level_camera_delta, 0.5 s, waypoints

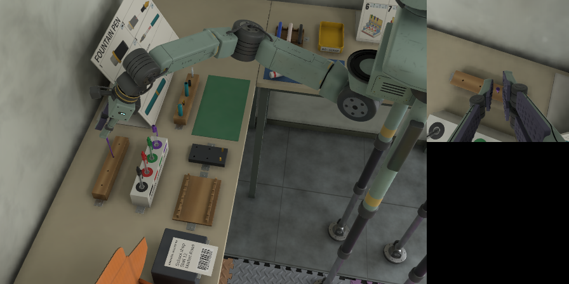R -298 927 789, -51 86 -6, -14 -1 99, 14. Camera 1865, 0 78 63, 100 0 0

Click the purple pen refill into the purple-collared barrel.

R499502501500500501486
